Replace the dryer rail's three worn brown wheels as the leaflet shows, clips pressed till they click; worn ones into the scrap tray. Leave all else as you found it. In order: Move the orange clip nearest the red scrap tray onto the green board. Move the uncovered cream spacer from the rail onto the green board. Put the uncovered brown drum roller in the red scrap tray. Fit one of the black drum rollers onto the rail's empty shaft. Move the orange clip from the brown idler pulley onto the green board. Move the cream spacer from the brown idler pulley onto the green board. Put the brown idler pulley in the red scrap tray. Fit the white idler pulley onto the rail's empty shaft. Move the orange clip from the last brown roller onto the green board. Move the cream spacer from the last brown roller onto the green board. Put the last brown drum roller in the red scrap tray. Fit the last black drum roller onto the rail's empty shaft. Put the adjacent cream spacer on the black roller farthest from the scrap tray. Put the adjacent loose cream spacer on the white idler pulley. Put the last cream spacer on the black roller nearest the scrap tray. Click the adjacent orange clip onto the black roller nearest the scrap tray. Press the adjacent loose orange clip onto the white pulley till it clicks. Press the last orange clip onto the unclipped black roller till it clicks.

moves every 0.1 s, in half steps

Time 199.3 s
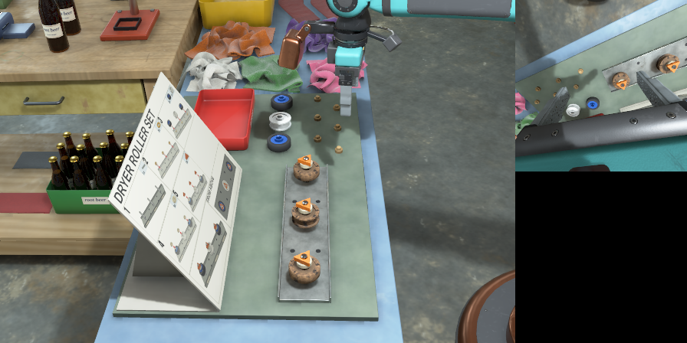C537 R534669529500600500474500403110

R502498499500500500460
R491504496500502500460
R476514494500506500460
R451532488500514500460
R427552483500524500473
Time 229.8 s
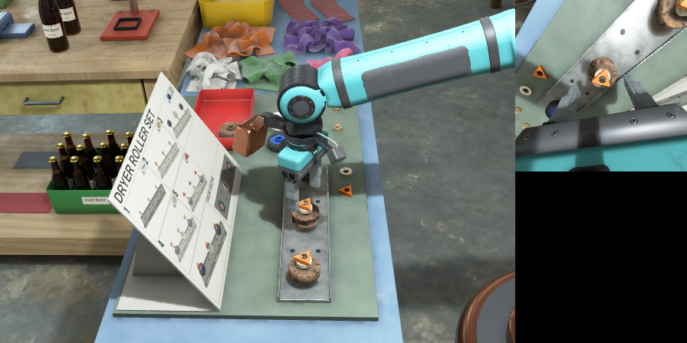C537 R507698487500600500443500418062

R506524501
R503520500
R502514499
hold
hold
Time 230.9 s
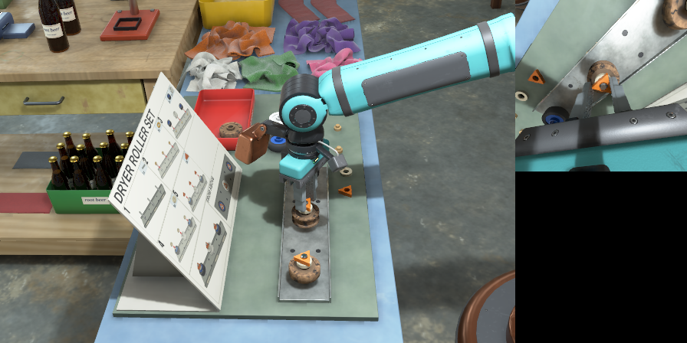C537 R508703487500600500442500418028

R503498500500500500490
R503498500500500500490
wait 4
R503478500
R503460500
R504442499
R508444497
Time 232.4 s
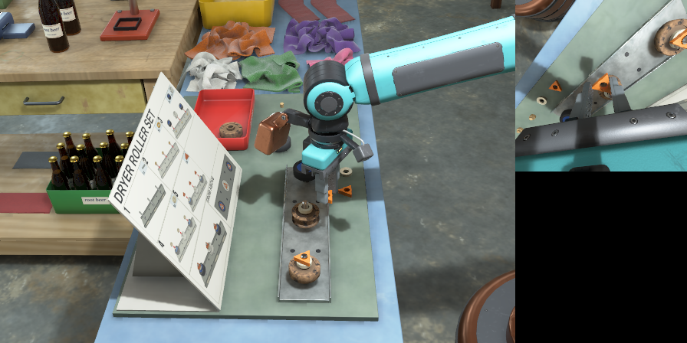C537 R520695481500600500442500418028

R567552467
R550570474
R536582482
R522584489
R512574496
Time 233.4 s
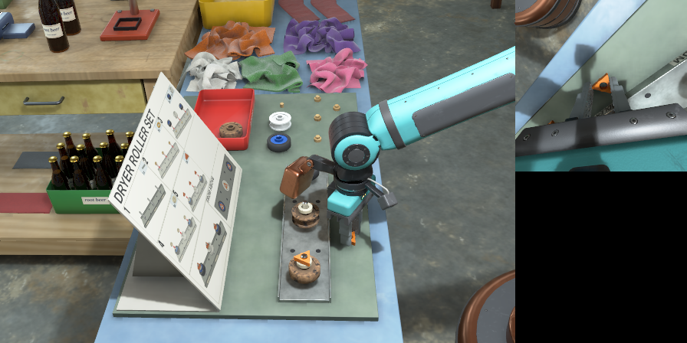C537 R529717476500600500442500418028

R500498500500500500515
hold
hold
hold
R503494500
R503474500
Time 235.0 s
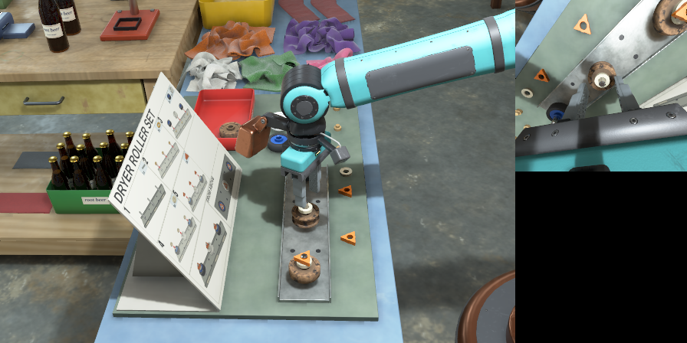C537 R508698485500600500443500418043

R490500507
hold
hold
hold
R502514499
R502530499
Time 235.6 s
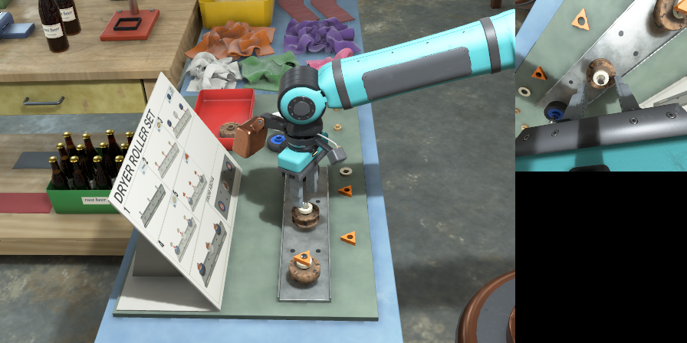C537 R507699486500600500443500418043

R501538502
R501534502
R503520500
hold
hold
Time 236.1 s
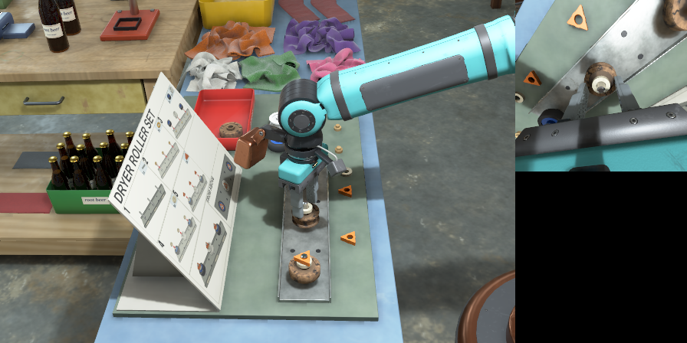C537 R507705486500600500443500418043

hold
R500498500500500500460
R501498502500500500460
R501498502500500500469
R503498500
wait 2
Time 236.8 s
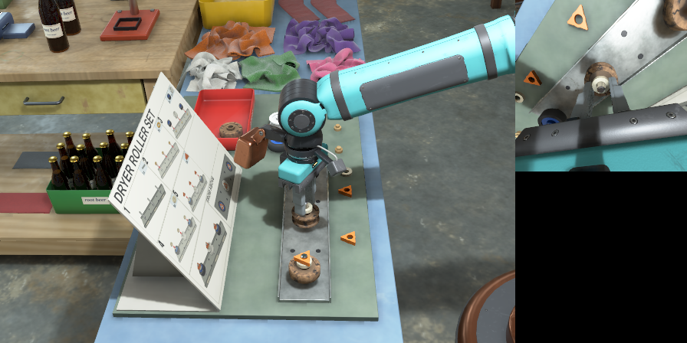C537 R507705486500600500443500418026

R502480499
R502462499
R503442500
R507440503
R522452507
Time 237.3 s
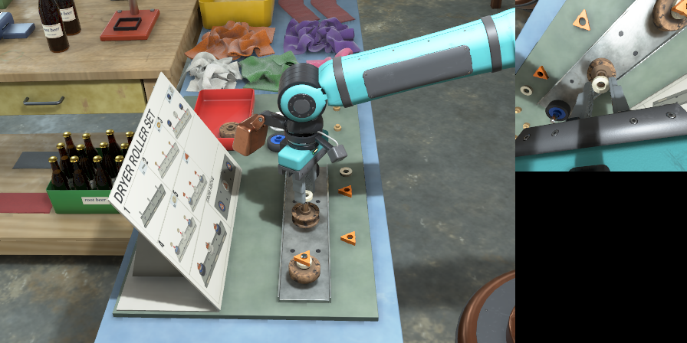C537 R507696486500600500443500418026

R544472513
R570494520
R588512524
R588532524
R579550523
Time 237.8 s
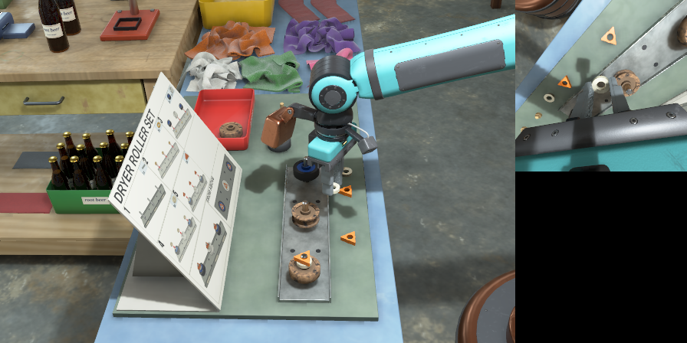C537 R523697491500600499443499418026

R559568518502500499500
R541580510
R523582506
R512574504
R506554501
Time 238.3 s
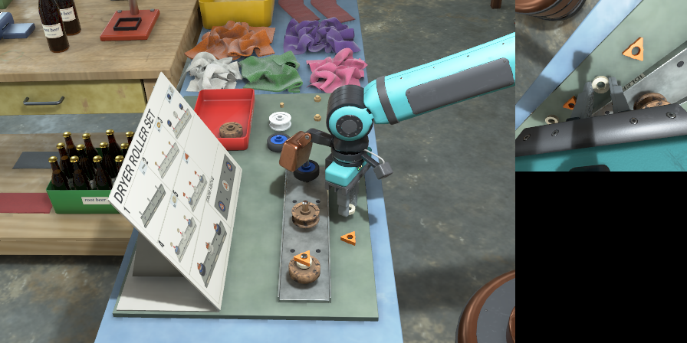C537 R530714493501600500443500418026

R503534500
R502516499
hold
hold
R500500500500500500540
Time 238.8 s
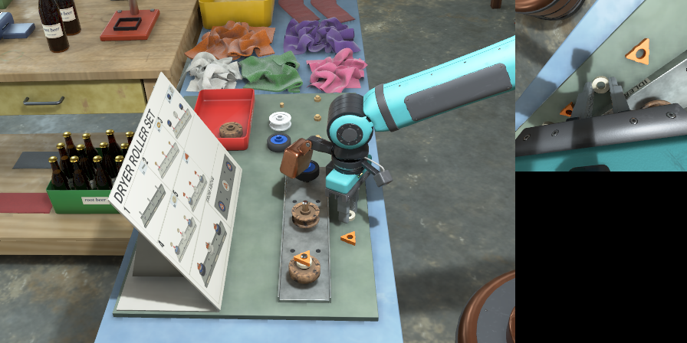C537 R530718493500600500443500418026

R500500500500500500540
R502498499500500500538
R503496500
hold
hold
R502494499
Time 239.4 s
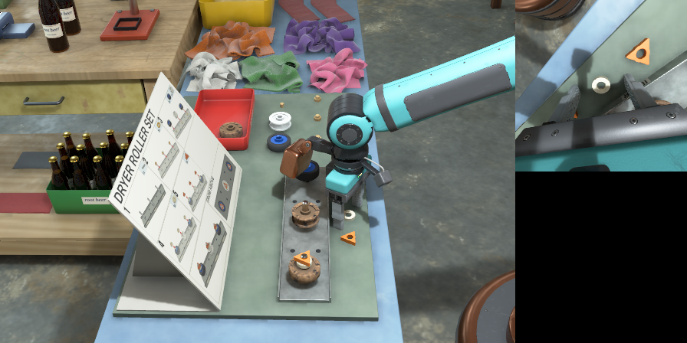C537 R530718493500600500443500418072

R502476499
R499452498
R490426497
R478412493
R455416488
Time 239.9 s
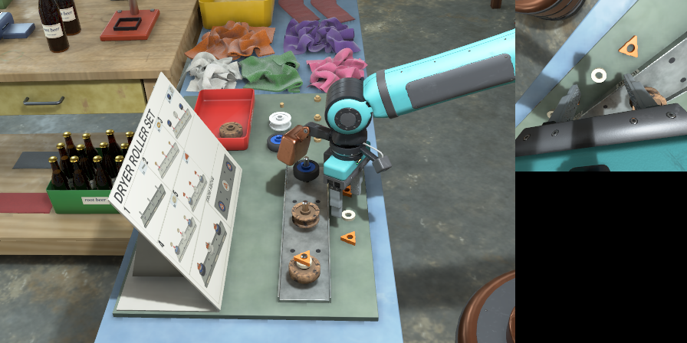C537 R528707492500600500443500418072

R432432479
R413454473
R406472471
R422490476
R444500483
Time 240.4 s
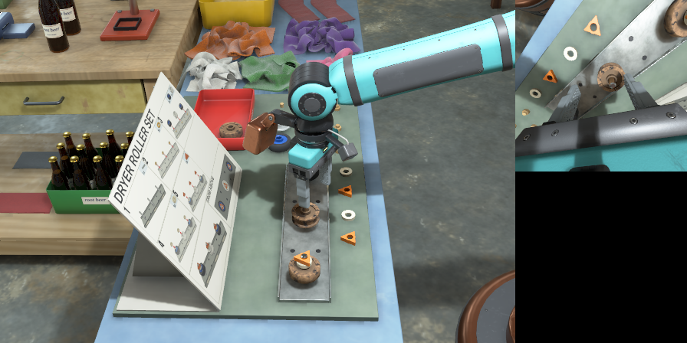C537 R511697487501600500443501418072

hold
R490500497500500503500
hold
hold
hold
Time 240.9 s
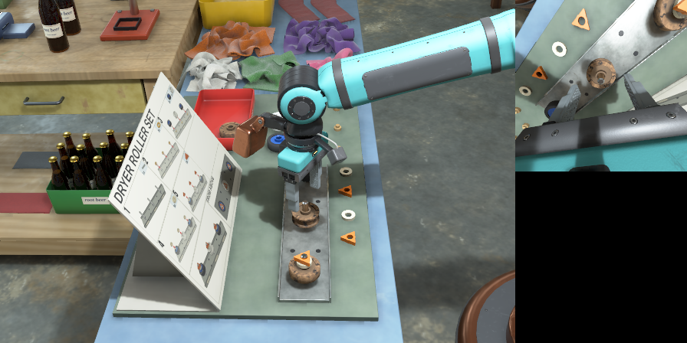C537 R507698486500600500443500418072

R500514500
R502532499
R503554500
R503562500
R503558500
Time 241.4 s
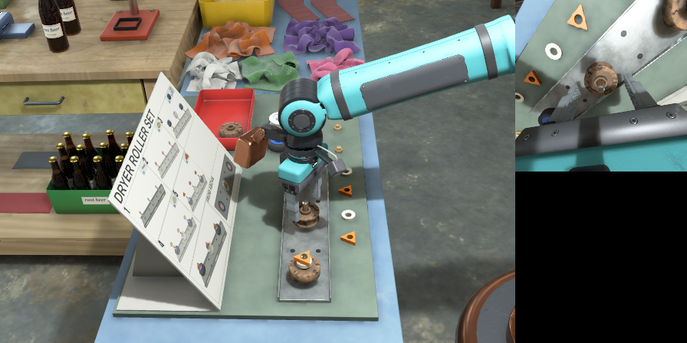C537 R507706486500600500443500418072

R502542499
R503522500
hold
hold
hold
R502498499500500500460
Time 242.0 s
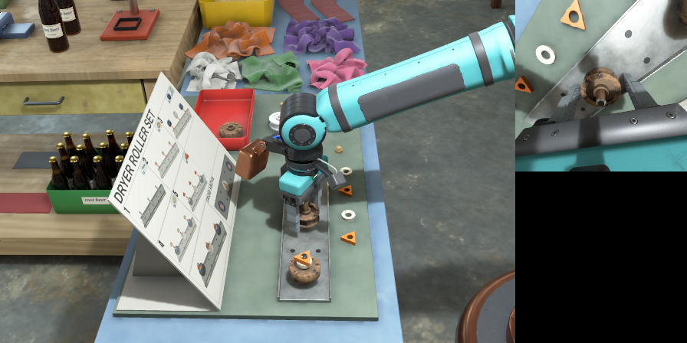C537 R507712486500600500443500418072

R502498499500500500460
R502498499500500500460
R503498500500500500460
R503498500500500500490
R501498502500500500490
R501498502500500500490
hold
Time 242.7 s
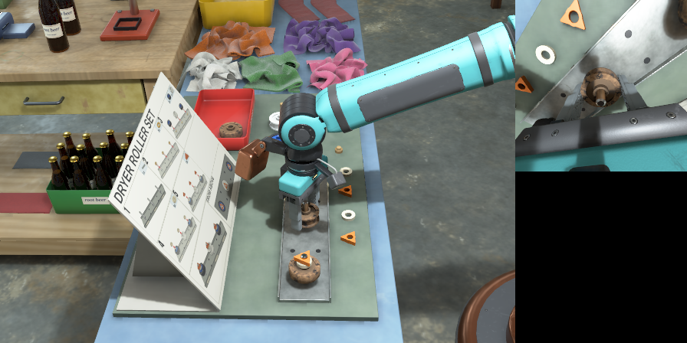C537 R507712486500600500443500418055

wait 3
R502478499
R502454499
R502424499
R503406500
R502410503
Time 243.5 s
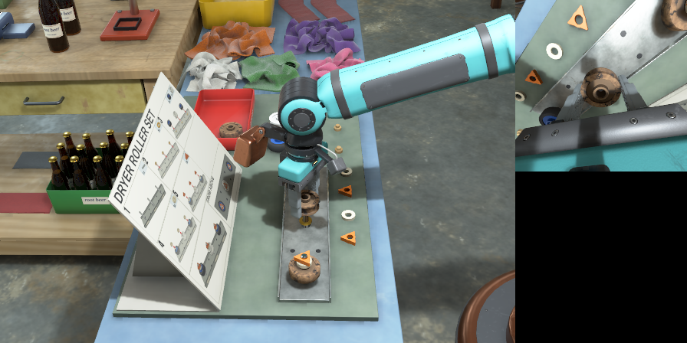C537 R507701486500600500443500418055

R502424510
R504450534
R506472564
R505488594
R501494616
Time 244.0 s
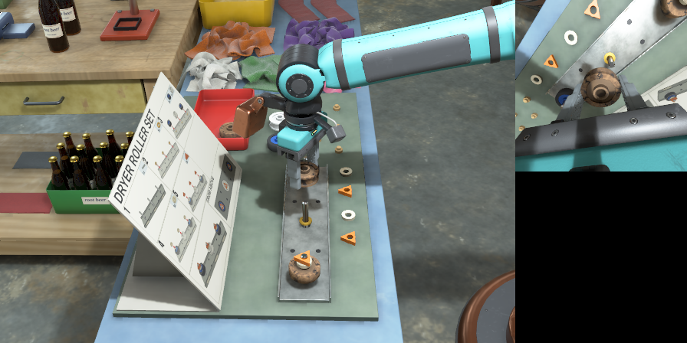C537 R507691495500600500443500418055

R492496628
R485498632
R475498632
R467498631
R460498628
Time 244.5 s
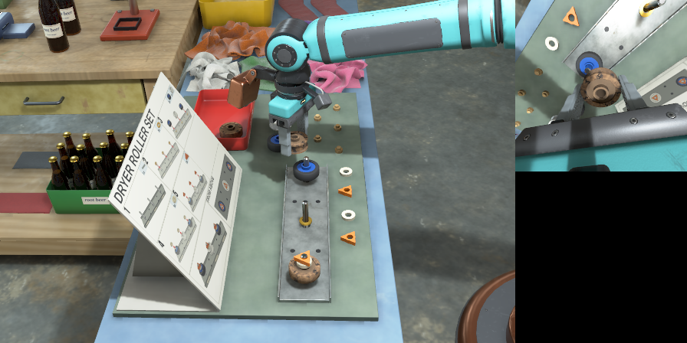C537 R503691523500600499443500418055

R453498625
R447498623
R440498620
R435498616
R430498613
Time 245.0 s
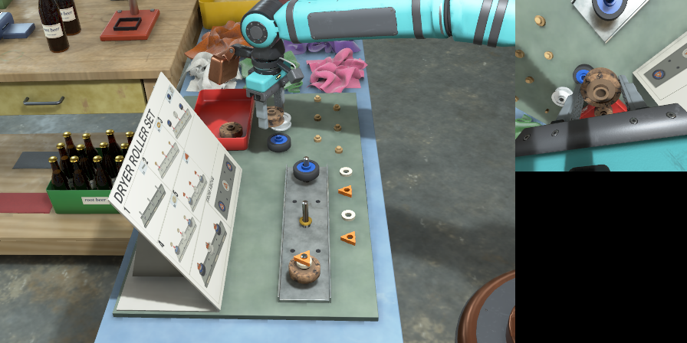C537 R491691550500600500443500418055

R426498610
R423500607
R422504605
R420508602
R422518594
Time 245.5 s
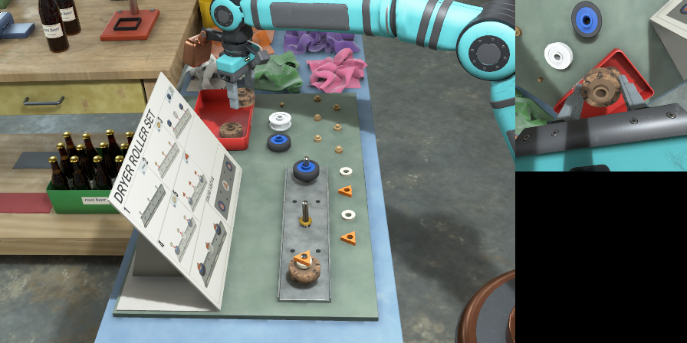C537 R474692574500600500443500418055

R426528583
R440542564
R456550548
R475548527
R488540514
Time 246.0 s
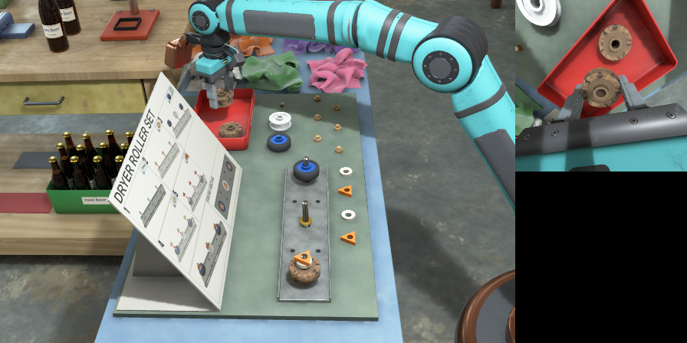C537 R462701589500600500443500418055

R497522502
hold
R500500497
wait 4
R500496497
hold
hold
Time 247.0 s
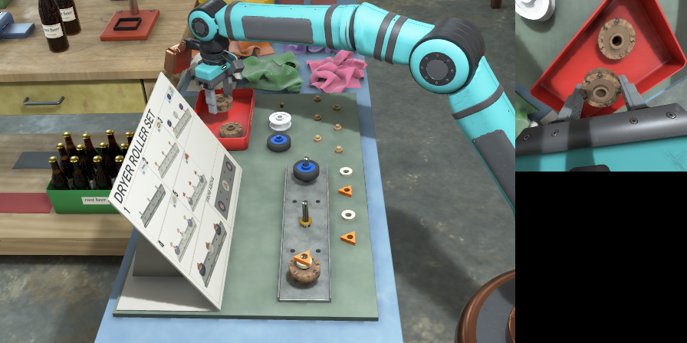C537 R461704589500600500443500418055

R500514497
R500532497
R500550497
R500554497
R502544499
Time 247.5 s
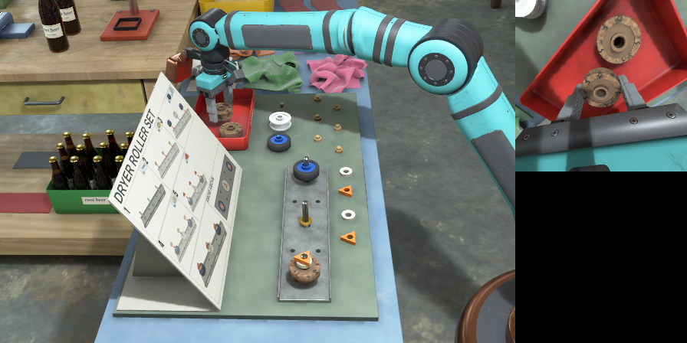C537 R461712589500600500443500418055

R502530499
R502512499
hold
hold
hold
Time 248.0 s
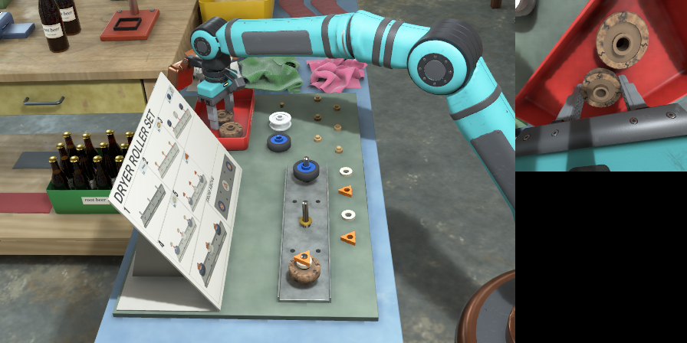C537 R461716589500600500443500418055

R500498497500500500517
hold
hold
hold
R502486499
R502468499
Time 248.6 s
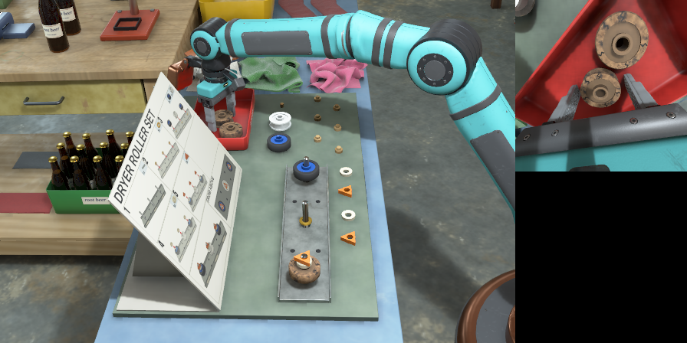C537 R461716589500600500443500418072

R503450498
R502436496
R514440495
R533456494
R562472491
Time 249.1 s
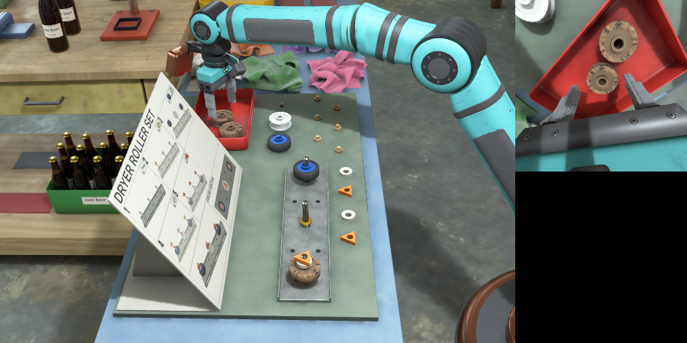C537 R463705589500600500443500418072

R593484486
R617490482
R627494480
R621500481
R608504483
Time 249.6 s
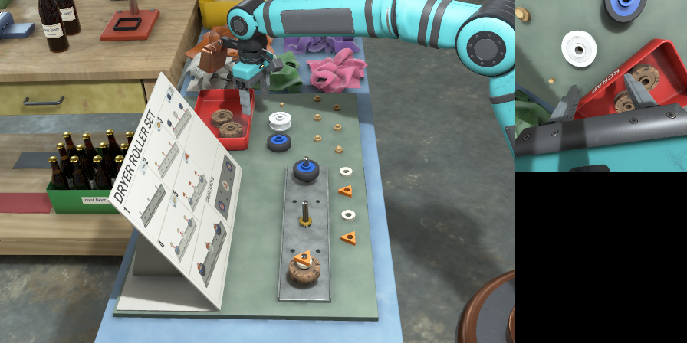C537 R486704585500600500443500418072

R584510488
R556516490
R530516494
R512512496
hold
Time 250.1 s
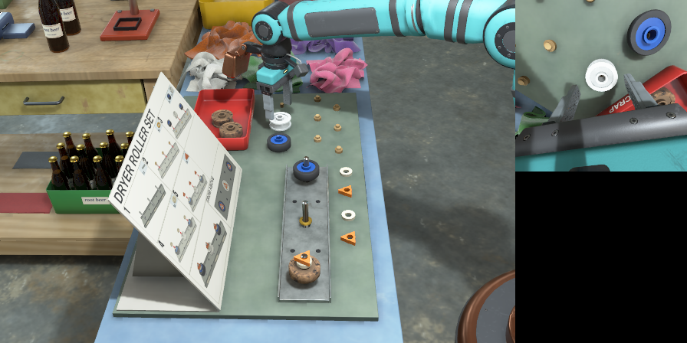C537 R498707584500600500443500418072

hold
hold
R501518494
R500538493
R500550493
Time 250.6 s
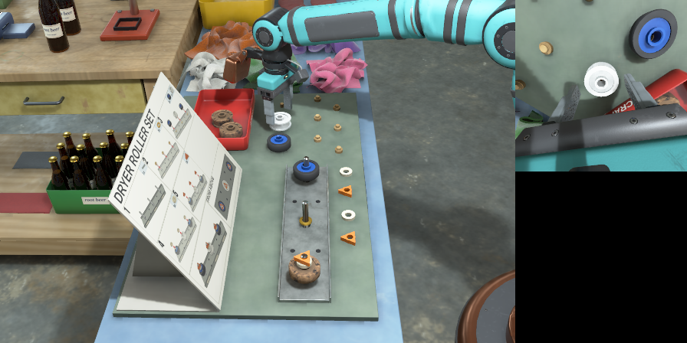C537 R498712584500600500443500418072

R501546494
R502528496
R502512499
hold
hold
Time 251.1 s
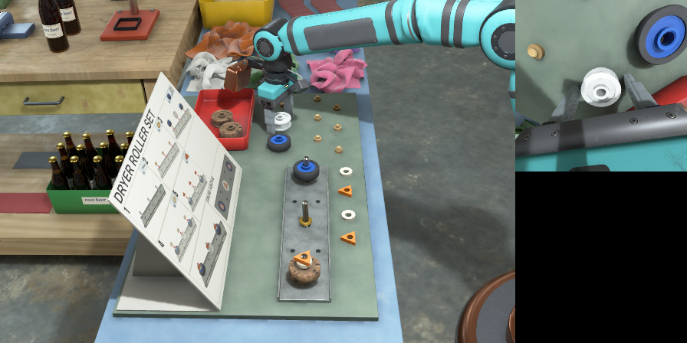C537 R498717583500600500443500418072

hold
R500498497500500500460
R500498497500500500460
R500496497500500500460
R500496497500500500490
R502496499500500500490
R502498499500500500490
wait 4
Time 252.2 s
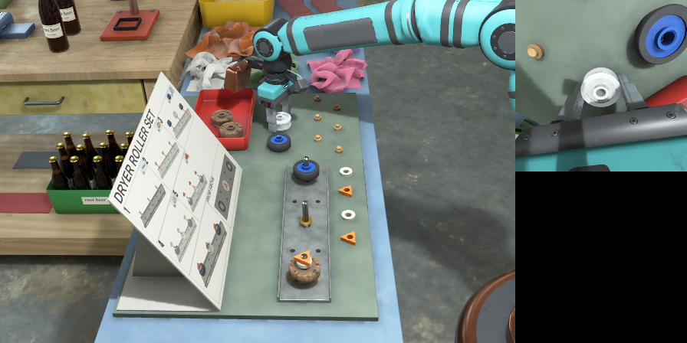C537 R498717583500600500443500418055

R500478497
R502456496
R503430493
R504416488
R503418469
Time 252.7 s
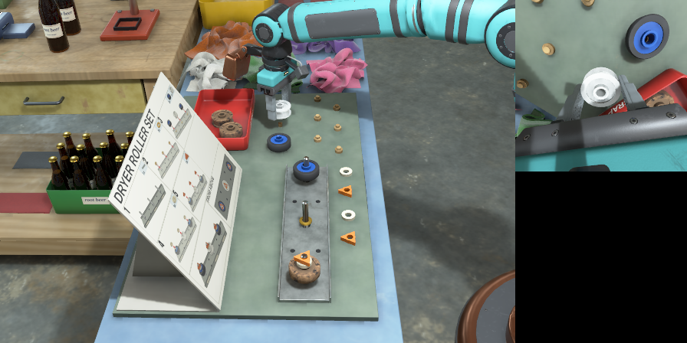C537 R498706582500600500443500418055

R505428448
R508444417
R512456394
R515470378
R515482370
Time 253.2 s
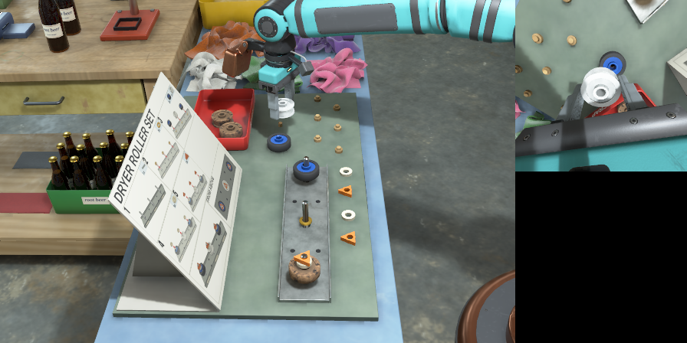C537 R500696562500600500443500418055

R513492369
R514496366
R514496366
R514496366
R514496366
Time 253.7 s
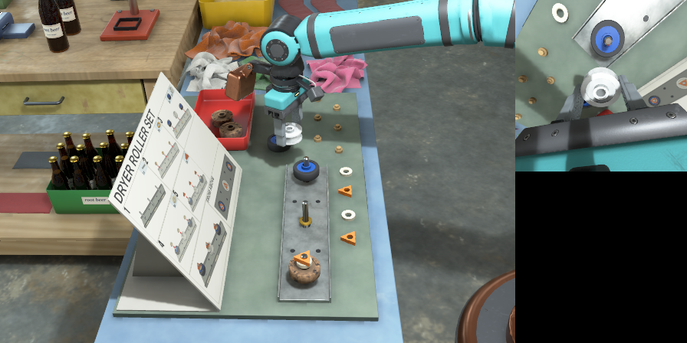C537 R502695533500600500443501418055

R515496368
R515498368
R515496368498502501500
R512498367
R514496370
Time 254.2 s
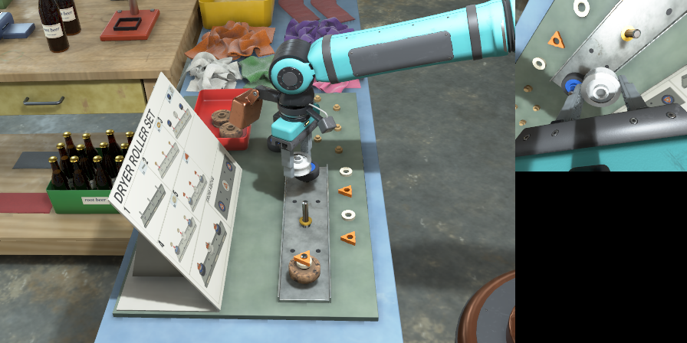C537 R505695504500600500442500418055

R512498381
R512498399
R508502425
R506506449
R503506473
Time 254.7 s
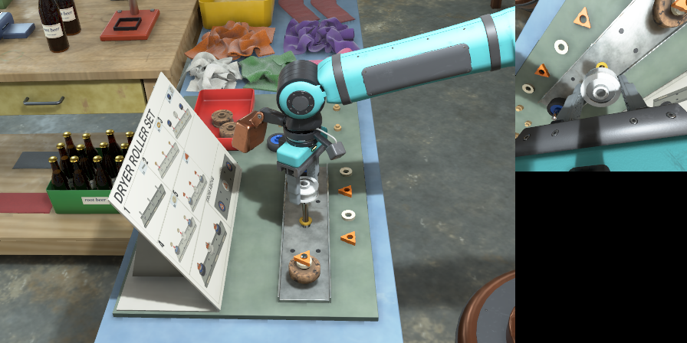C537 R507696486500600500442500418055

hold
R502500499500500500500
hold
hold
R503496500
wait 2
R504496502
hold
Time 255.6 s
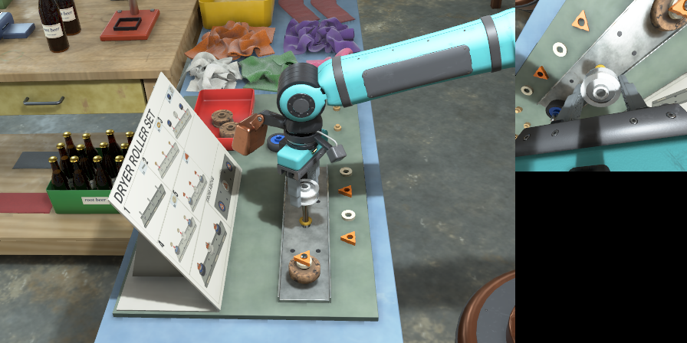C537 R507696486500600500442500418055

hold
R501498502
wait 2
R501512502
R501528502
R501544502
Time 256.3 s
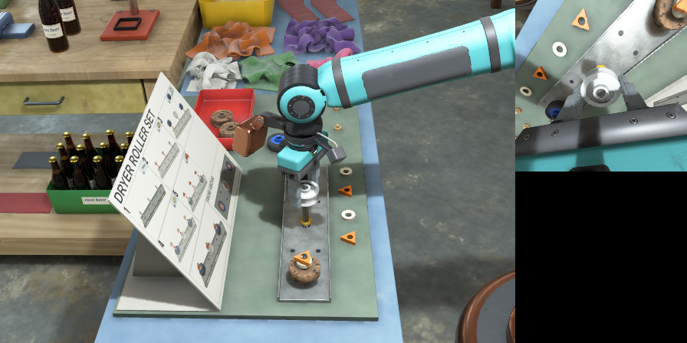C537 R507699486500600500442500418055

R502550499
R502552499
R502552499
R501540502
R503528500
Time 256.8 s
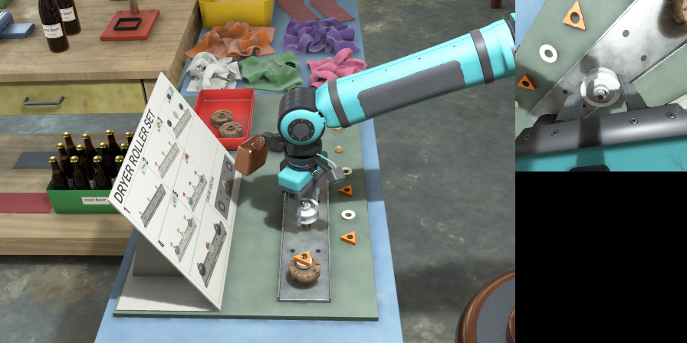C537 R507710486500600500442500418055

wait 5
R500500500
hold
hold
R500500500500500500517
hold
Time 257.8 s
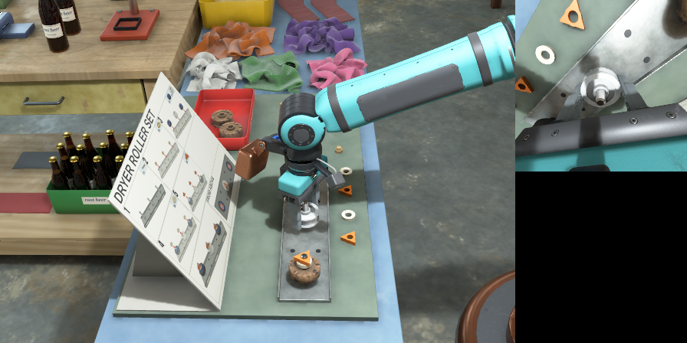C537 R507712486500600500442500418057

hold
R503498500
R503486500
R503468500
R503444500
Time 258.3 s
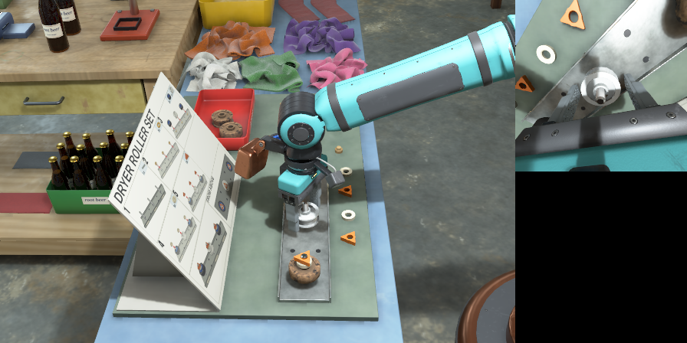C537 R507710486500600500442500418072

R503424500
R503424493
R500438483
R496462456
R493480421
